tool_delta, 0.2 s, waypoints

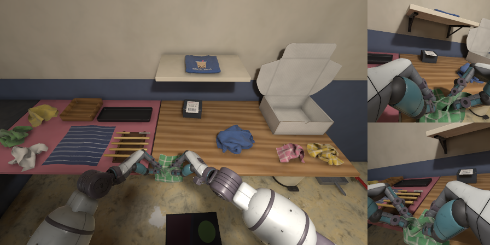R -39 641 389, -70 70 8, -5 -17 98, 0, tips 21 46 154, 31 63 155, 6 60 154. L -117 639 393, 69 71 10, -3 18 -98, 0, tips 21 -46 154, 30 -62 155, 6 -59 154. Base. Head 0 43. Camera 1504, 0 68 73, 100 0 0

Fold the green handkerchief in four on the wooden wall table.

R496512504511496510500t501518494i498488495m500497498 L496488503489497490500t502481494i499511496m500503499 B500500500 E499500
